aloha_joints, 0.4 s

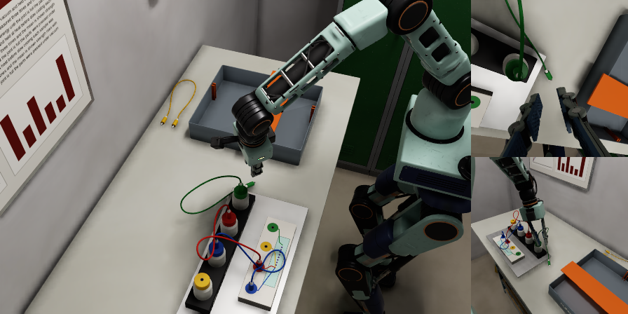R joints -44 36 -3 92 -18 63 9, 451 268 152, 8 -33 -94, 66 -69 30, 28. Torso joints 380. Base. Camera 218 1066 1105, 22 -63 -74, -94 -33 0
[-0.776, 0.636, -0.056, 1.600, -0.306, 1.095, 0.159, 0.20, 0.380, 0.000, 0.000, 0.000]

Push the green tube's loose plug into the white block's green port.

[-0.531, 0.762, 0.082, 1.564, -0.259, 1.045, -0.387, 0.20, 0.380, 0.000, 0.000, 0.000]
